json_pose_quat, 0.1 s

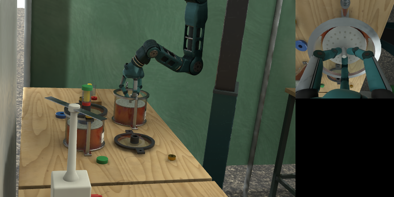R 295 165 119, 0 0 -100, -100 2 0, 16, tips 0 -18 152, 13 8 152, -13 8 152. Base. Camera -141 1960 660, 19 -94 -28, -97 -22 9
{"arm": {"position": [0.295, 0.165, 0.119], "rotation": [0.001, -0.702, 0.712, -0.001], "gripper": 0.016, "thumb": [0.000, -0.018, 0.152], "index": [0.013, 0.008, 0.152], "middle": [-0.013, 0.008, 0.152]}, "base": [0.000, 0.000, 0.000]}

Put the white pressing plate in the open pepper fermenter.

{"arm": {"gripper": 0.042, "thumb": [0.000, -0.032, 0.152], "index": [0.026, 0.016, 0.152], "middle": [-0.026, 0.016, 0.152]}}
